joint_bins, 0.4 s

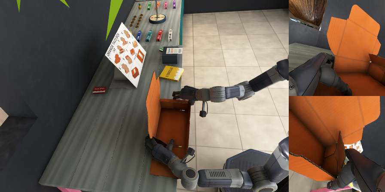R joints -7 42 -45 90 -24 -93 33, 565 -22 60, 32 -37 -87, 95 10 31, 84, tips 15 -4 124, 23 94 125, 6 96 125, -10 40 66, -22 39 60. L joints 31 19 -6 78 82 -54 -24, 602 237 29, 45 -80 -40, -86 -28 -42, 96, tips 28 15 121, 20 -103 125, 4 -107 125, -13 -107 122, -28 -105 102. Torso joints 447. Base. Camera 354 710 874, 37 -60 -70, -90 -42 -12

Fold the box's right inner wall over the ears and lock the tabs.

130 127 127 129 128 132 125 218 128 129 128 128 129 128 128 128 128 128 128 128 128 128 128 128 128 128 127 129 128 126 255 128 126 128 129 131 129 128 128 128 128 128 128 128 128 128 128 128 128 128
